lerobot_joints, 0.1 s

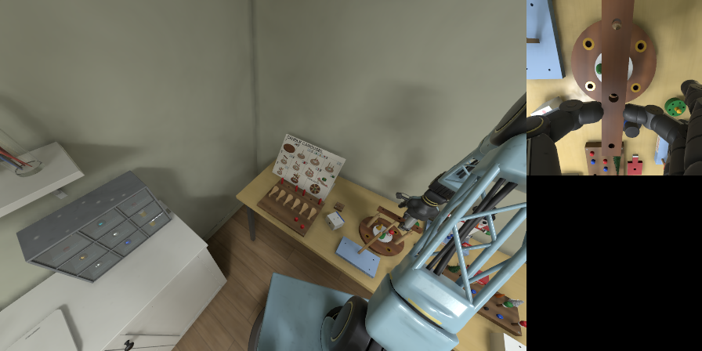R joints 26 36 -8 112 10 33 -14, 583 -323 988, 1 1 -100, 89 -46 1, 22, tips 0 -25 157, 30 96 176, 0 20 159, -30 102 174. Torso joints 608. Base. Camera 17 223 1759, 66 17 -73, 25 -97 0
{"j1.pos": 25.8, "j2.pos": 35.9, "j3.pos": -7.9, "j4.pos": 111.6, "j5.pos": 10.2, "j6.pos": 32.8, "j7.pos": -13.5, "grip.pos": 14, "thumb_x.pos": 0.0, "thumb_y.pos": -25.3, "thumb_z.pos": 156.9, "index_x.pos": 30.3, "index_y.pos": 96.2, "index_z.pos": 176.1, "middle_x.pos": 0.0, "middle_y.pos": 20.1, "middle_z.pos": 159.2, "ring_x.pos": -30.3, "ring_y.pos": 102.4, "ring_z.pos": 173.8, "t1.pos": 608.1, "forward.pos": 0.0, "left.pos": 0.0, "turn_left.pos": 0.0}

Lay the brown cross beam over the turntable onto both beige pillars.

{"j1.pos": 26.0, "j2.pos": 36.6, "j3.pos": -7.7, "j4.pos": 111.6, "j5.pos": 10.3, "j6.pos": 31.9, "j7.pos": -13.7, "grip.pos": 5, "thumb_x.pos": 0.0, "thumb_y.pos": -16.3, "thumb_z.pos": 153.0, "index_x.pos": 30.3, "index_y.pos": 96.1, "index_z.pos": 176.1, "middle_x.pos": 0.0, "middle_y.pos": 5.2, "middle_z.pos": 152.2, "ring_x.pos": -30.3, "ring_y.pos": 107.3, "ring_z.pos": 170.4, "t1.pos": 608.1, "forward.pos": 0.0, "left.pos": 0.0, "turn_left.pos": 0.0}
